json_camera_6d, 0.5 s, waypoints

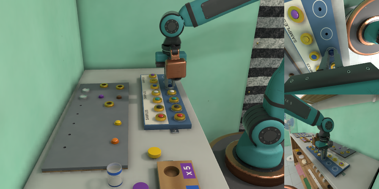R 108 -45 997, 2 91 42, 100 -3 2, 15. Camera 414, -2 -91 -42
{"arm": {"position": [0.108, -0.045, 0.997], "rotation": [-0.030, -0.416, 0.909, 0.999, -0.028, 0.020], "gripper": 0.015}}

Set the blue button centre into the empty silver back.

{"arm": {"position": [0.108, -0.044, 0.997], "rotation": [-0.031, -0.419, 0.907, 0.999, -0.026, 0.022], "gripper": 0.030}}
